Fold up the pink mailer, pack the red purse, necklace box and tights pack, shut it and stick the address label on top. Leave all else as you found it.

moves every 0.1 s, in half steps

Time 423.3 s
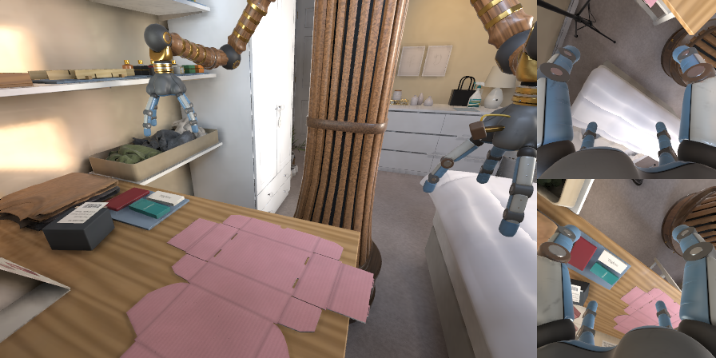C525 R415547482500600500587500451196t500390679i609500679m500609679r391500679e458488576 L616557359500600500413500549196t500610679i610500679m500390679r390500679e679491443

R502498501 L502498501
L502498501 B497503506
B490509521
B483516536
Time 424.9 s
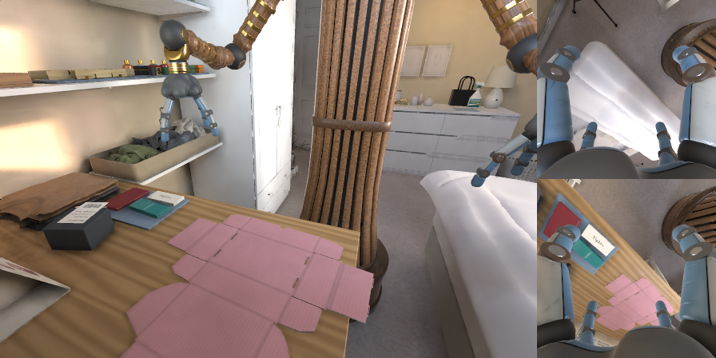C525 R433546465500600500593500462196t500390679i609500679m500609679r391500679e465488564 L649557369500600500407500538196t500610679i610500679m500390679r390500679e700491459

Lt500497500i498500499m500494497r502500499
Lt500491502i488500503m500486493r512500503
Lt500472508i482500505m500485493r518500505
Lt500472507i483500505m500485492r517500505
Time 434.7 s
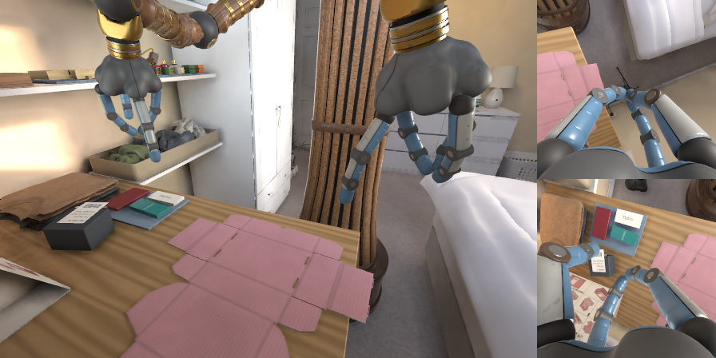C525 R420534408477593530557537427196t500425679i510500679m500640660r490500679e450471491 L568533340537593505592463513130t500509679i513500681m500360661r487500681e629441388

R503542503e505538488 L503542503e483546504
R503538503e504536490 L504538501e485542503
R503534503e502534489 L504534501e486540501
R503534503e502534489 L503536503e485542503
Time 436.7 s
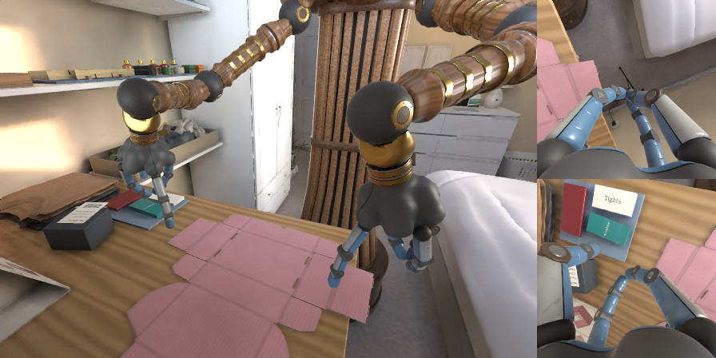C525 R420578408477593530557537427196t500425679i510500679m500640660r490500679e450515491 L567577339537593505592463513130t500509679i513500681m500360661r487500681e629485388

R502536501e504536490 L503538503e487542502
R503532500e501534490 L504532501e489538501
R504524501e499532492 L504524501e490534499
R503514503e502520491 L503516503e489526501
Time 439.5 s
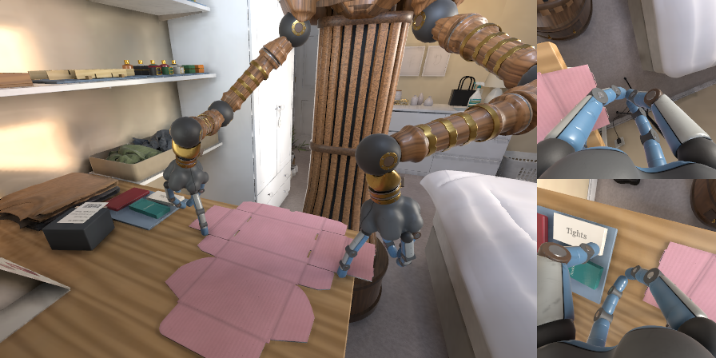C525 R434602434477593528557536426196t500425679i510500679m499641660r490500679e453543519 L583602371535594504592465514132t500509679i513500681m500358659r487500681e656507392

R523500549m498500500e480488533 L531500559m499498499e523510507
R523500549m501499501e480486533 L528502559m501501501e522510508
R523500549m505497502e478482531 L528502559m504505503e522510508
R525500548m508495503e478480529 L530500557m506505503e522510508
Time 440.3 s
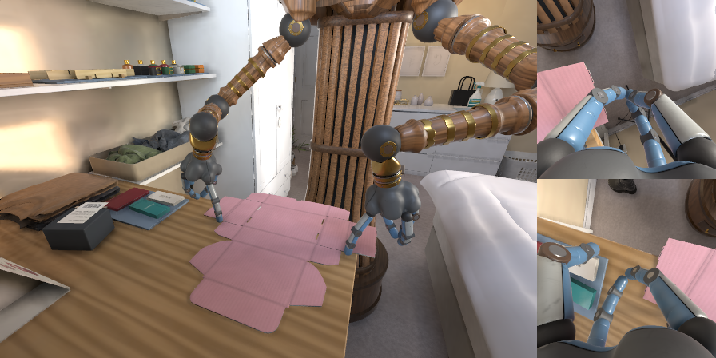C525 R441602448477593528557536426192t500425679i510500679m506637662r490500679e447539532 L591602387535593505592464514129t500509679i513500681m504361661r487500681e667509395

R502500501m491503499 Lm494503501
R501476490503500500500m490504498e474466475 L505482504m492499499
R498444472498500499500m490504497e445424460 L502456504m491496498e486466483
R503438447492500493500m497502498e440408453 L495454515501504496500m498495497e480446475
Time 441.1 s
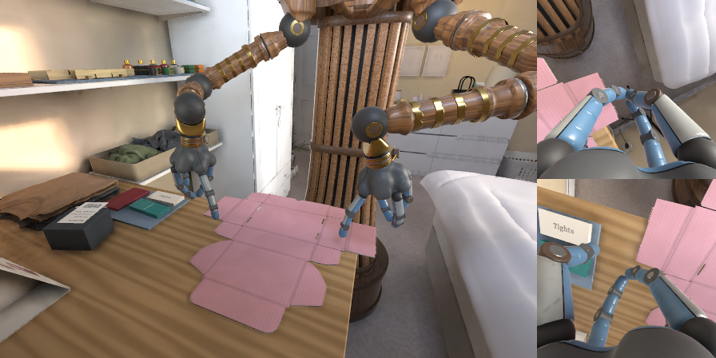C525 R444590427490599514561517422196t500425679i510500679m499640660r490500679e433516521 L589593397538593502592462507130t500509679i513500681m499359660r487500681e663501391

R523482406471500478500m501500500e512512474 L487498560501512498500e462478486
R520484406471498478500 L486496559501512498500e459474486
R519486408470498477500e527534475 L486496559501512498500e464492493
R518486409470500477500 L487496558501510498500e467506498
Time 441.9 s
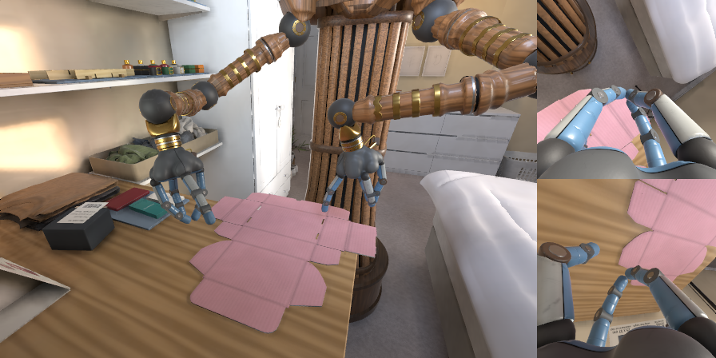C525 R453585386522594475559467426196t500425679i510500679m500640660r490500679e442524509 L582592422539592495591460490130t500509679i513500681m500360660r487500681e648500389

R514488414470500479500 L484496558501512498500e438472489
R512490415470500479500 L486500556501510498500e443486496
R514492417470500479500 L488506550501508498500
R512492418470502479500 L491524537500506500500
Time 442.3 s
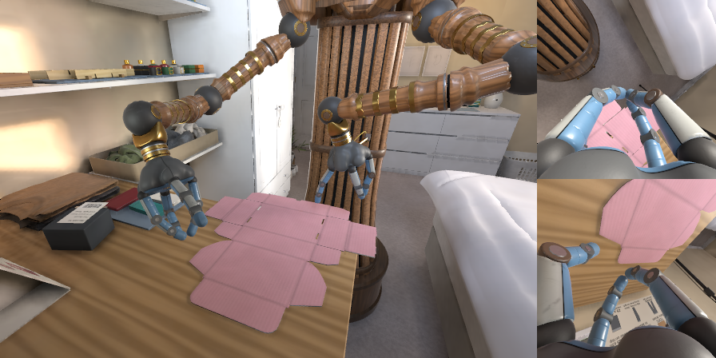C525 R455584367537583458552444436196t500425679i510500679m500640660r490500679e447527501 L579592434540591492590459483130t500509679i513500681m500359660r487500681e636498388

R512494418471502478500 L496542523500504500500
R514506425474502481500 L501540511
R516520432476502485500e539506446 L500528503502502501500
R520540443482502490500e540502445 L502520501
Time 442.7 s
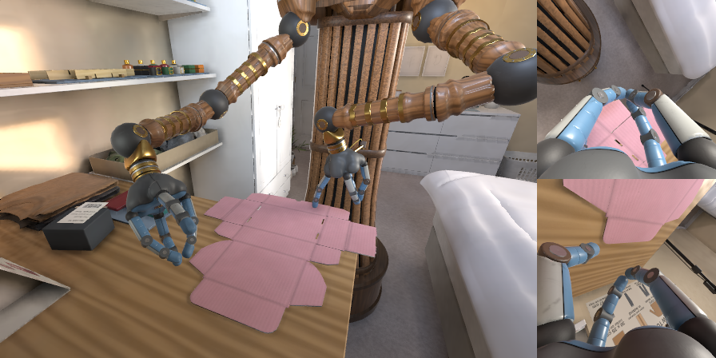C525 R458585350548568444543426447196t500425679i510500679m500640660r490500679e454529490 L578600436540591491589459481130t500509679i513500681m500360660r487500681e633503390

R527560457491502495500e546502444 L503518503
R536550470496502499500e538506459 L502514501m501501500
R541522480 Lm501501501
R543502484
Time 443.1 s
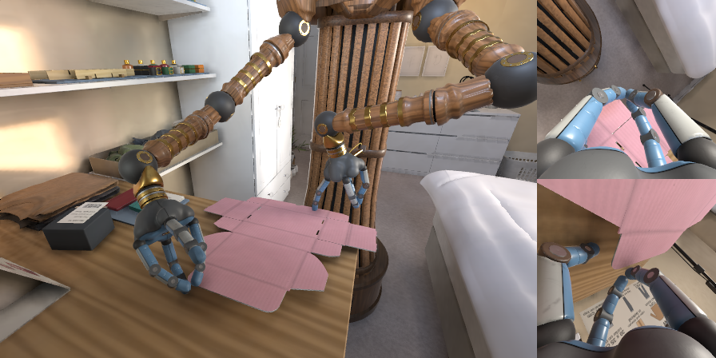C525 R464594343550564441540423450196t500425679i510500679m500640660r490500679e461530483 L578603436540591492589459481129t500509679i513500681m500361661r487500681e633504391

R544498485 L503496503m500499500
R532484491 L497472497497500500500
R514470499502500501500 L487442491494502500500m499500500
R505472504t500500499 L464444480489506504500
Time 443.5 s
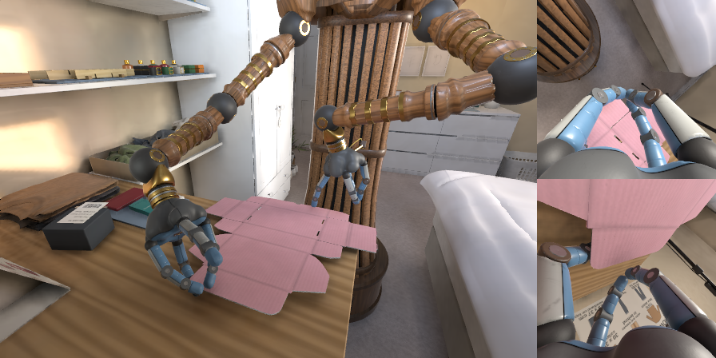C525 R471592340549565441541424450196t500425679i510500679m500640660r490500679e462531482 L576597435539591489589460481130t500509679i513500681m500360661r487500681e632501390

L444466467482510506500e443464496
L429484457478512504500m500500499
L418490451475512507500
L418498451474512509500
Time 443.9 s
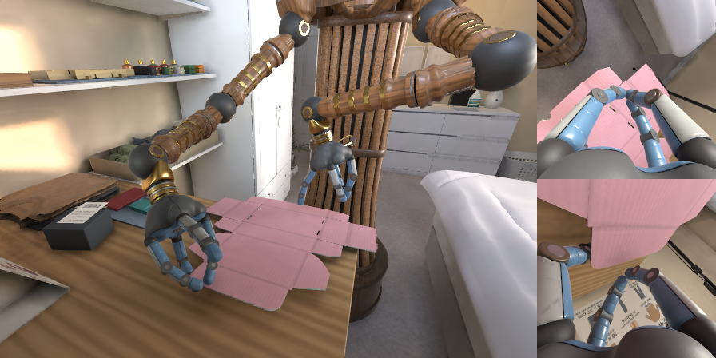C525 R471590340549565441541424450196t500425678i510500679m500640660r490500679e462531483 L561592426534590473590461480129t500509679i513500681m500361661r487500681e619495390

L424504453474514509500
R503496503 L439522463479512506500e442494516
L458544475485508505500
L481544486
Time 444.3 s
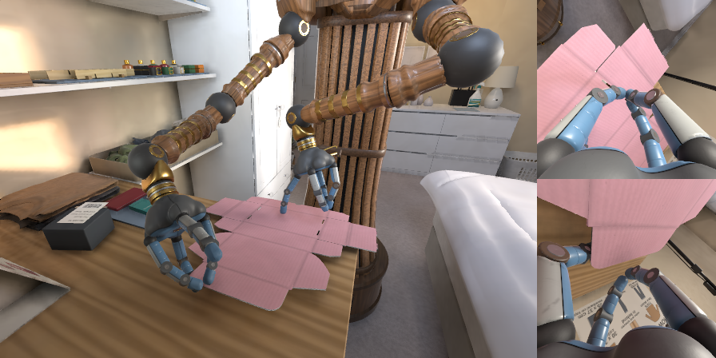C525 R471590340549565441541424450196t500425678i510500679m500640660r490500679e462531483 L547597417528586457590461479128t500509679i513500681m500362662r487500681e606495394

L501530496497502503500
Rt500500501 L510520498m501497498
L513522498m501495497
Rt500501501 L513526498498500496500m503495497
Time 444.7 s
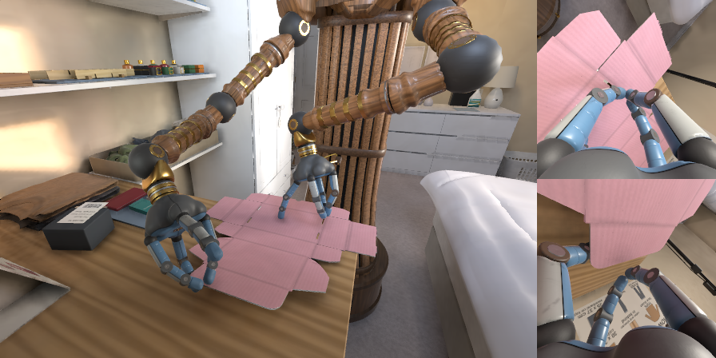C525 R471590340549565441541424450196t500424679i510500679m500640660r490500679e462531483 L547601416523587457591465478129t500509679i513500681m498360661r487500681e608497394

Rt500502501 L510528498m504495497
Rt500503500 L507526498m507497498
Rt500504499 Lm509498498
L504516501m510504502
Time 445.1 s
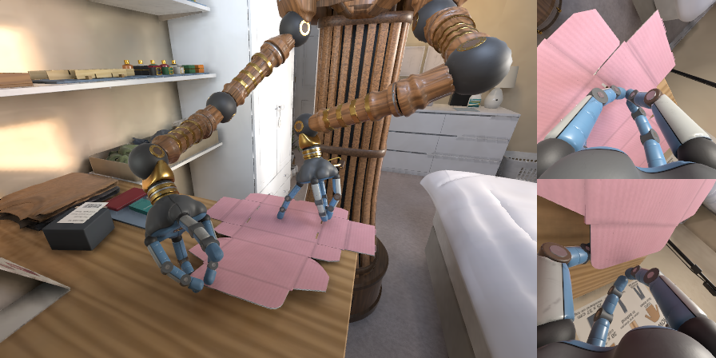C525 R471590340549565442541424450195t500426679i510500679m500640660r490500679e462531482 L547603416519588457592469478134t500509679i513500681m499356658r487500681e612498393

Rt500502499 Lm510505503
Rt500500499 Lm509505503
Rt500497499 Lm508505503
R502496501t500495500 Lm507505503
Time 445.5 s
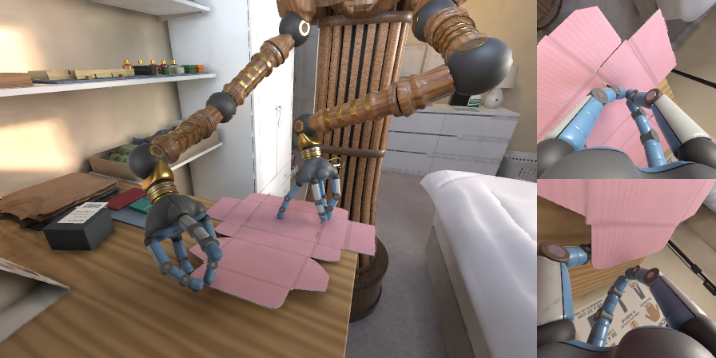C525 R471590340549565441541424450194t500426678i510500679m500640660r490500679e462531483 L547603416519589458593470478132t500509679i513500681m501358659r487500681e612498393

Rt500495501 Lm505505503
R502496501t500496502 Lm504505503
Rt500500502 Lm503505503
Rt500505502 Lm502506503
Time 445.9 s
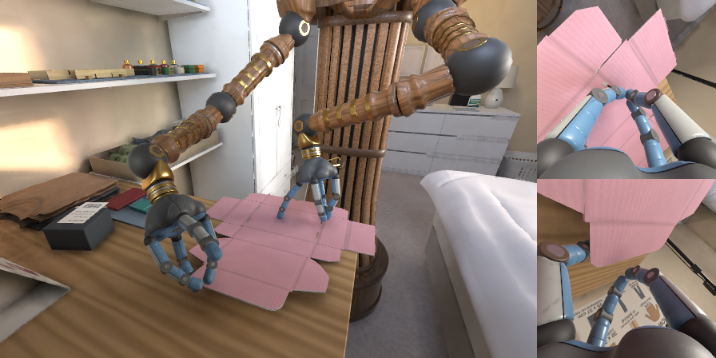C525 R471590340549565441541424450196t500420680i510500679m500640660r490500679e462531483 L547603416519589458593470478132t500509679i513500681m500358660r487500681e612498393

Rt500510500 Lm502506503
R505482504502496501500t500512499 Lm503506503
R512444510503488503500t500511497 Lm504506503
R519412521505480504500t500505496e473462495 Lm506505503
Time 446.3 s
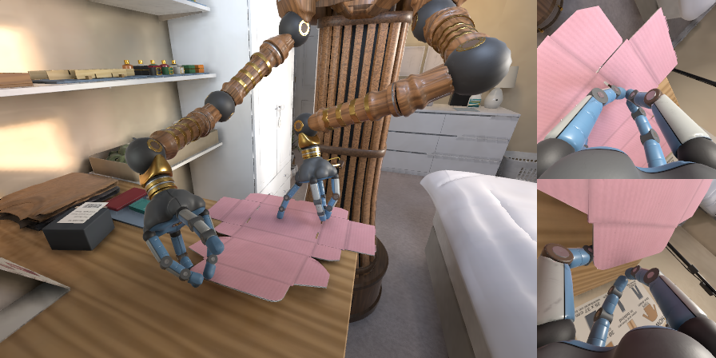C525 R472585341550566444543425451189t500432679i510500679m500640660r490500679e460529483 L546603416518589458593470477130t500509679i513500681m498360660r487500681e612498393

R524402531503476505500t500497497e466456497 Lm508505503
R524404539505474504500t500488499e469456497 Lm509505503
R526408546505472504500t500483501e471460496 Lm510505503
R529412552505472504500t500487502e474464499 Lm510506503
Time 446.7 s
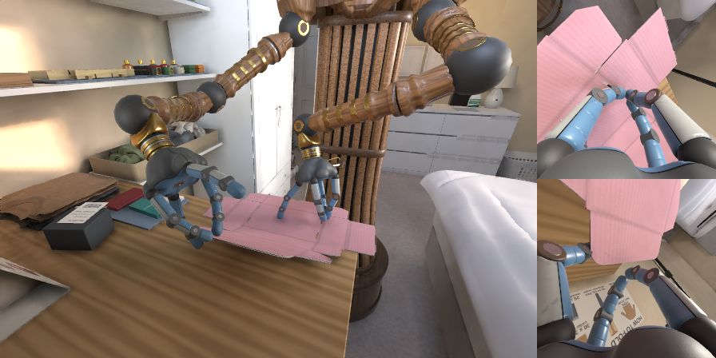C525 R477565350557569455555428458196t500421677i510500679m500640660r490500679e452521485 L546603416519589458593470478131t500509679i513500681m500359660r487500681e612498393

R531416559505472504500t500496503e476468503 Lm509507504
R533422566506472505500t500506504e478472507 Lm507507504
R535428570505474504500t500517504e477474509 Lm505507504
R538434575505474504500t500525501 Lm504507504
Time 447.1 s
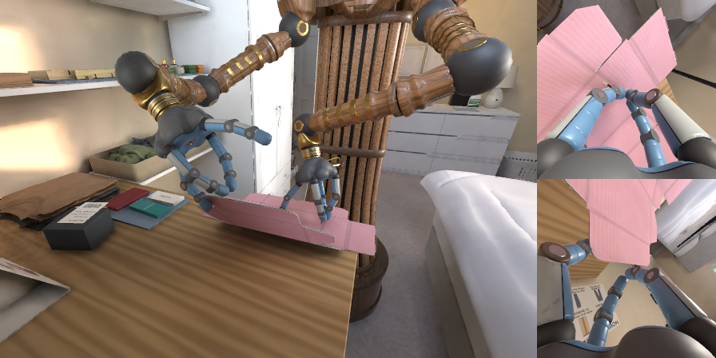C525 R483550362561572466564431466196t500418681i510500679m500640660r490500679e446516489 L546603416519589458593470478131t500509679i513500681m502359660r487500681e612498393

R540440579505478504500t500525496 Lm502507505
R540446582503484503500t500511495 Lm501507505
R540454585503490503500t500496493e480504541
R539460586t500487496e481508547 Lm503508505
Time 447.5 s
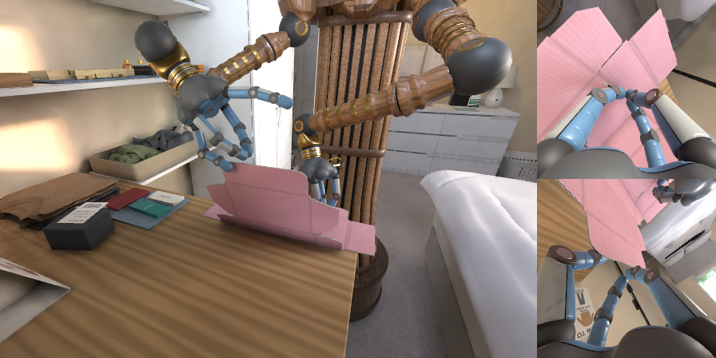C525 R492537381561575475570434474180t500440676i510500679m500640660r490500679e442516498 L547603416519589458593470478131t500509679i513500681m499358660r487500681e612498393

R538468591504498501500t500477499e485514551 Lm505508505
R539476592t500472500e490520552 Lm506508505
R541484593503498500500t500480501e495526554 Lm508508505
R542492595503498500500t500494503e498530557 Lm510508505
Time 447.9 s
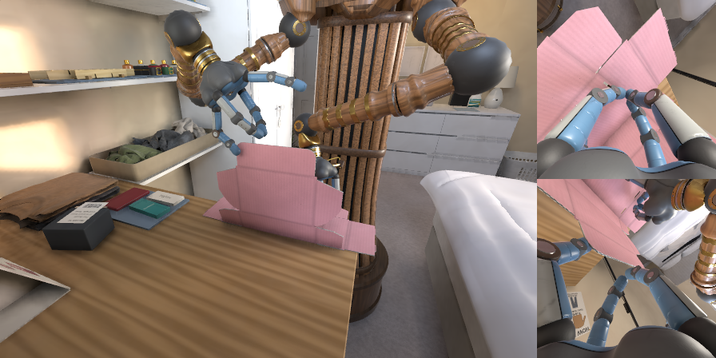C525 R500532401560576476571435473196t500411675i510500679m500640660r490500679e439521511 L547603416519589458593470478131t500509679i513500681m499359660r487500681e612498393

R542498595t500507506e503532558 Lm510508505
R541508596t500511506e509538560 Lm510508505
R540514595t500518504e515542566
R529514565t500527499 Lm507509505
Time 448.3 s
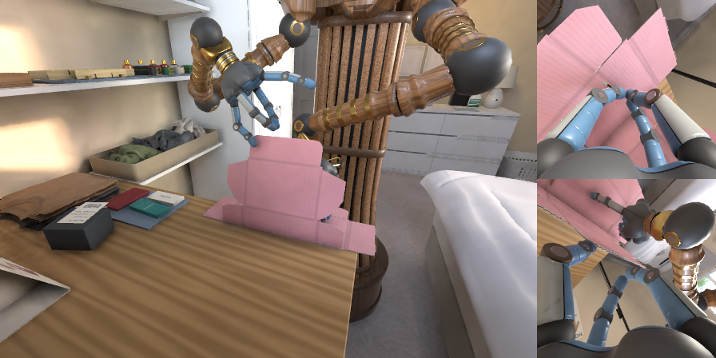C525 R508533421560576476572435473196t500422682i510500679m500640660r490500679e441529525 L546603416519589458593470478131t500509679i513500681m502359660r487500681e612498393

R499500492t500520497 Lm506509505
R475490428t500506495 Lm504509505
R466490405t500492494 Lm503509505
R465494403t500487496e492458430 Lm502508505
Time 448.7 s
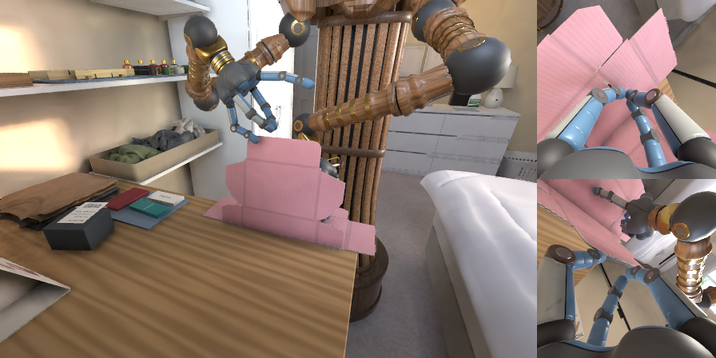C525 R504532412561576478571435473183t500438677i510500679m500640660r490500679e440526517 L546603416518589458593470478130t500509679i513500681m501360661r487500681e612498393

R465500406t500478498e495462435 Lm502508505
R465508409498502499500t500472500e502470436
R465516409497502497500t500482501e510476440
R463524408t500498504e514478441 Lm505508505
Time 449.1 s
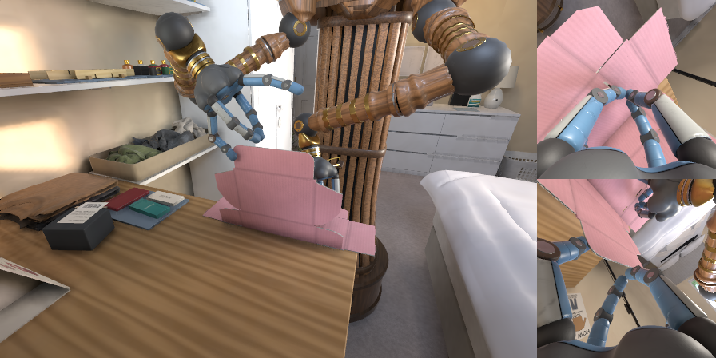C525 R496534391562575478570434474196t500409676i510500679m500640660r490500679e440518503 L546603416518589458593470477130t500509679i513500681m498360660r487500681e612498393

R464534410497506500500t500509506e517484443 Lm507508505
R461540416497508497500t500514505e519490450 Lm508508505
R455544424497510497500t500522502 Lm510508505
R444546439496512499500t500526498 Lm510508505
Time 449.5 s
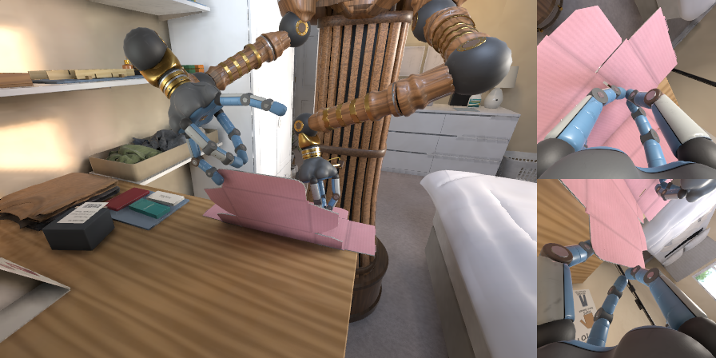C525 R487542373564573476568432472196t500425682i510500679m500640660r490500679e444515492 L546603416518589458593470478131t500509679i513500681m500359660r487500681e612498393

R432546457496514499500t500507498
R419544475497514500500t500493498 Lm508509506
R412540492497514500500t500488499e496500505 Lm506510506
R408538508497512500500t500492499e491498513 Lm505511507
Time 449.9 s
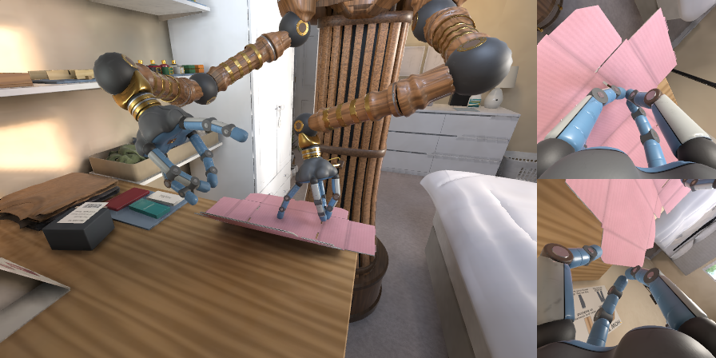C525 R470552366562572469564430467192t500429679i510500679m500640660r490500679e445515490 L547603416519589458593470478131t500509679i513500681m501359660r487500681e612498393

R407534522499510502500e488498516 Lm504511507
R425526525500506500500e491498513 Lm502511507
R460512516 Lm502511507
R492502503
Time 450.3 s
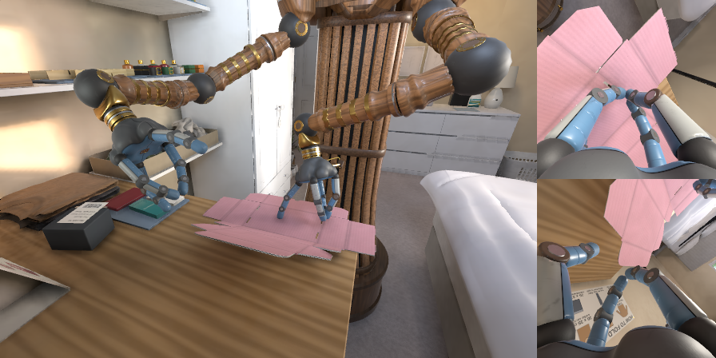C525 R454557371562571466562429465196t500425679i510500679m500640660r490500679e442515494 L546603416519589458593470478130t500509679i513500681m499360660r487500681e612498393

hold
Lm505511507
Lm507511507
Lm508511507
R502500501 Lm509511507
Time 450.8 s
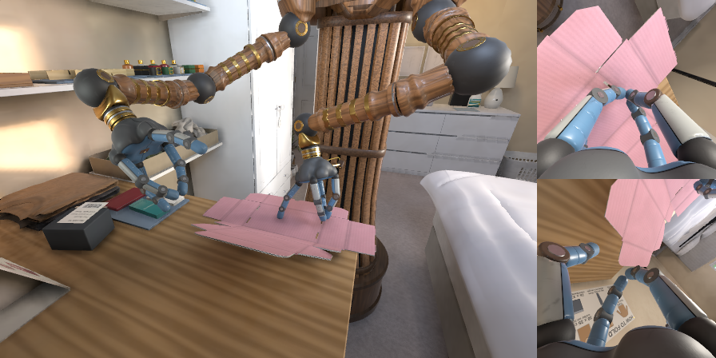C525 R454557370561571466562430465196t500425679i510500679m500640660r490500679e442515494 L546603416518589458593470478130t500509679i513500681m499360660r487500681e612498393

Lm510511507
hold
hold
Rt500490500r493500501 Lm507511507
Rt500491501m500492506 Lm506512507
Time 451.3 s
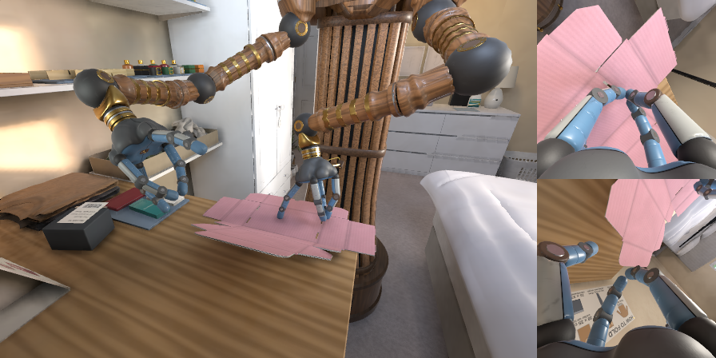C525 R454558370561571466562430465196t500420679i510500679m500640660r487500679e442515494 L546603416519589458593470478131t500509679i513500681m501359660r487500681e612498393

Rt500475496m500486510r493500501 Lm504512507
Rt500473494m500484510r493500501 Lm503512508
Rt500473492m500484509r493500500 Lm502511507
Rt500480493m500483508r493500500
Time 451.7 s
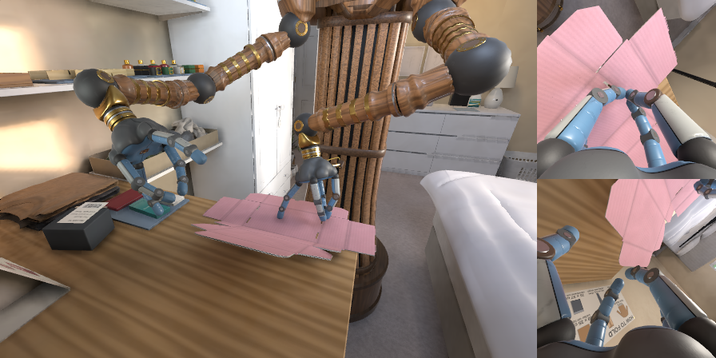C525 R454558370561571466562430465196t500388672i510500679m500621673r479500680e442515494 L546603416518589458593470478130t500509679i513500681m499360660r487500681e612498393

Rt500486495m500483507r493500500
Rt500490497m500485506r493500500
Rt500492498m500489504r493500500 Lm506511508
Rt500492497m500492501r493500499 Lm507512508
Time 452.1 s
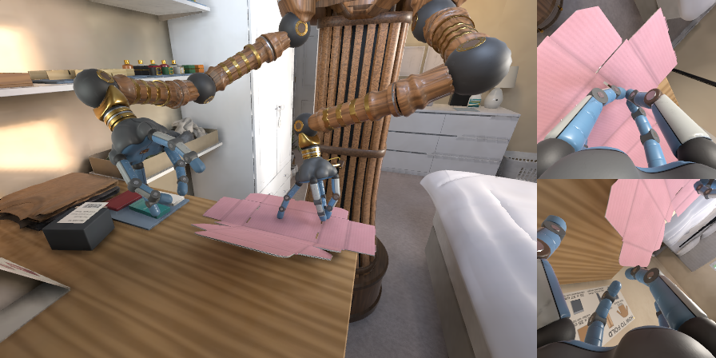C525 R454557370561571466562430465196t500373667i510500679m500604680r471500679e442515494 L547603416519589458593470478131t500509679i513500681m499359660r487500681e612498393

Rt500492496m500494500r493500499 Lm508512508
Rt500492496m500495500r493500499 Lm509513508
R503500503501502498500t500493497m500494500r492500499 Lm509513508
R504510517512508495500t500493497m500494500r491500500 Lm509513508
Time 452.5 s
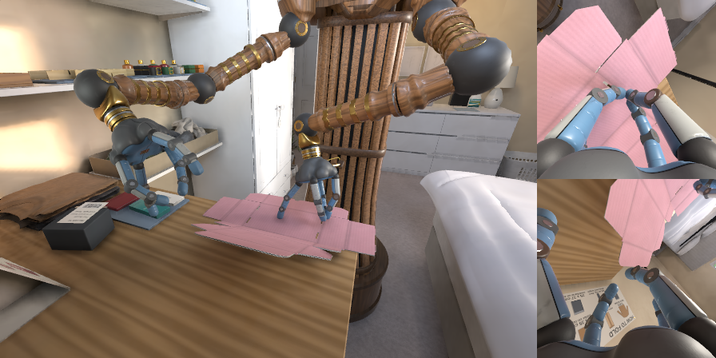C525 R454558370561571466562430464196t500365663i510500679m500597679r463500678e443515494 L546603416519589458593470478131t500509679i513500681m501359660r487500681e612498393

R504518535523514491500t500493496m500494500r489500501
R505522544529516488500t500492495m500494500r488500501 Lm507513508
R506520542530518486500t500492494m500494500r491500501 Lm506513508
R507520541530518486500t500492493r494500500 Lm504513508
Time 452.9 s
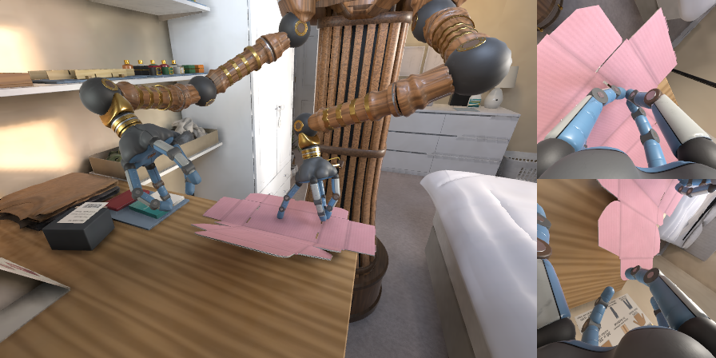C525 R455563380564572473548435441196t500353656i510500679m500588679r450500679e442518498 L546603416519589458593470478130t500509679i513500681m501360660r487500681e612498393

R506520539530516486500 Lm503513508
R506518539530516486500e499500504 Lm502513508
R507516538530516486500
R508514536529516488500
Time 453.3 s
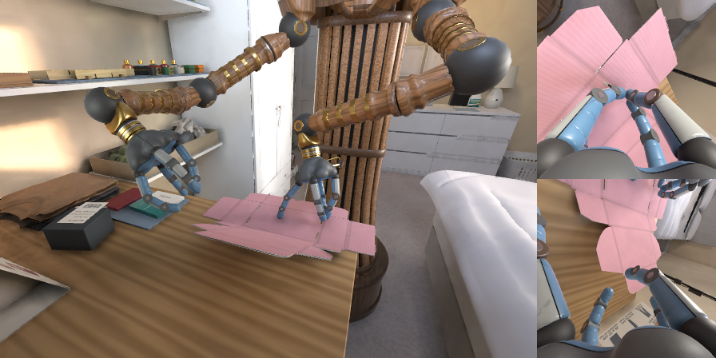C525 R456567388568571480534445424196t500351654i510500679m500587679r448500679e442520501 L546603416518589458593470478130t500509679i513500681m499360660r487500681e612498393

R507514535527518487500 Lm505512508
R507512535529516485500 Lm506512508
R507512532530516486500 Lm508512508
R508512531530516486500 Lm509512508
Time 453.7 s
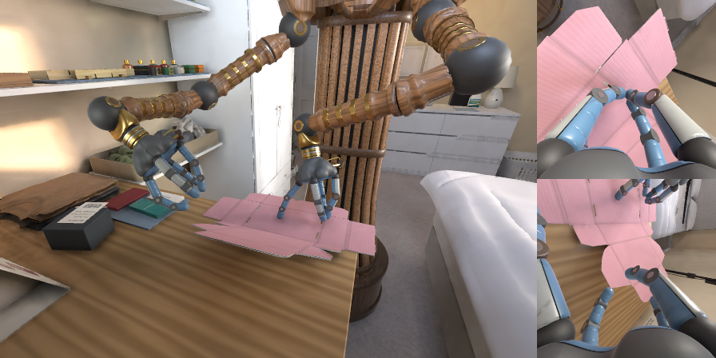C525 R457570396573567486516463409196t500351654i510500679m500587679r448500679e442523504 L546603416519589458593470478131t500509679i513500681m499359660r487500681e612498393

R508510531530516486500e500502503 Lm510513508
R508510528530516486500e502500501
R506508526529518488500e502502501 Lm509514509
R506508526529516488500 Lm508514509
